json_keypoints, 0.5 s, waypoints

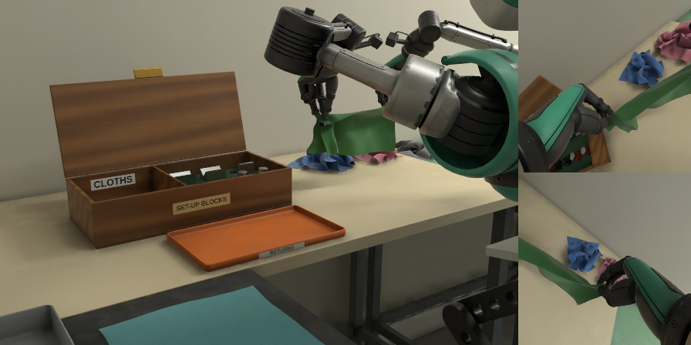R 582 -120 194, 0 -1 -100, 100 0 0, 0, tips 17 45 122, 24 58 125, 6 55 123, -10 43 56, -22 42 51. L 581 101 190, 0 -1 -100, -100 0 0, 0, tips 15 -37 125, 25 -50 126, 8 -51 124, -10 -43 56, -22 -42 51. Base. Camera -514 946 434, 82 -50 -27, -52 -85 -1
{"right": {"points": [582.2, -119.0, 314.2, 572.1, -119.8, 194.2, 592.1, -119.8, 194.2], "thumb": [17.0, 45.3, 121.7], "index": [24.1, 57.6, 124.9], "middle": [5.5, 54.9, 123.4], "ring": [-10.1, 42.7, 55.8], "little": [-21.9, 41.7, 50.8]}, "left": {"points": [581.4, 102.1, 310.5, 570.8, 101.3, 190.5, 590.8, 101.4, 190.4], "thumb": [15.4, -36.9, 125.1], "index": [24.6, -50.5, 125.8], "middle": [7.5, -51.1, 124.4], "ring": [-9.8, -42.9, 55.7], "little": [-21.9, -41.7, 50.8]}, "base": [0.0, 0.0, 0.000]}

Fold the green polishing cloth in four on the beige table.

{"right": {"points": [582.3, -118.8, 313.8, 572.1, -119.7, 193.8, 592.1, -119.7, 193.8], "thumb": [18.8, 67.1, 110.5], "index": [20.6, 44.7, 119.4], "middle": [5.2, 44.8, 118.2], "ring": [-10.5, 42.7, 55.6], "little": [-21.3, 40.9, 51.5]}, "left": {"points": [581.3, 102.2, 310.3, 570.8, 101.4, 190.3, 590.8, 101.5, 190.3], "thumb": [19.9, -74.1, 106.3], "index": [18.1, -32.4, 117.5], "middle": [4.6, -37.8, 116.5], "ring": [-10.0, -42.8, 55.6], "little": [-21.5, -41.6, 51.0]}}
